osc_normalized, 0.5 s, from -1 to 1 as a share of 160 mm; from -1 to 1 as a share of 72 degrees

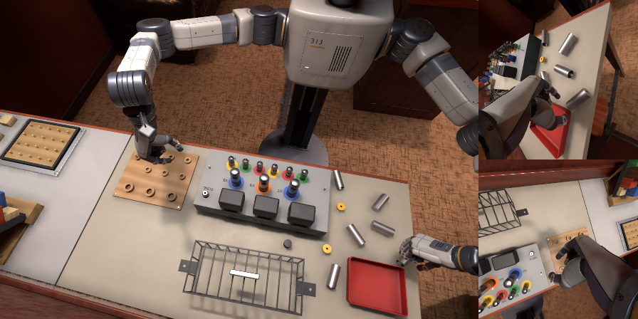R 557 -380 271, -26 46 -85, 59 -62 -52, 20, tips 15 23 124, 16 71 126, 6 44 74, -10 40 66, -22 39 60. L 643 335 56, 30 -4 -95, 64 75 17, 24, tips 15 -20 125, 15 -74 125, 7 -44 74, -10 -40 66, -22 -39 59. Base. Camera 837 -103 854, -45 -14 -88, -23 97 -4

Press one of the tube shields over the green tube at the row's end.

[0.000, 0.000, 0.000, 0.000, 0.000, 0.000, 0.59, 0.000, 0.000, 0.000, 0.000, 0.000, 0.000, 0.000, 0.000, 0.000, 0.000, 0.000, 0.000, 0.000, 0.000, 0.000, -0.001, 0.008, -0.105, -0.002, -0.010, 0.000, 0.50, 0.000, 0.000, 0.000, 0.000, 0.000, 0.000, 0.000, 0.000, 0.000, 0.000, 0.000, 0.000, 0.000, 0.000, 0.000, 0.000, 0.000, 0.000]
